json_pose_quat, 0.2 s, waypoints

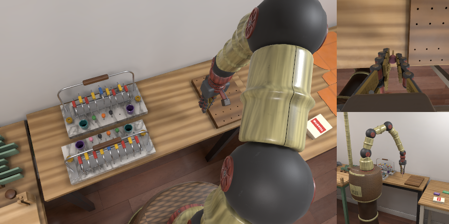R 482 -241 110, 0 -1 -100, 12 -99 1, 13. Base. Camera 85 142 1005, 40 -22 -89, -30 -95 10
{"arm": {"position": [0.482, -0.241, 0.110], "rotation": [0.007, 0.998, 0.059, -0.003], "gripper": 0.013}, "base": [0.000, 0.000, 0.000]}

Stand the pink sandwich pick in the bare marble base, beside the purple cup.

{"arm": {"position": [0.499, -0.187, 0.114], "rotation": [0.002, 0.998, 0.058, -0.001], "gripper": 0.000}}
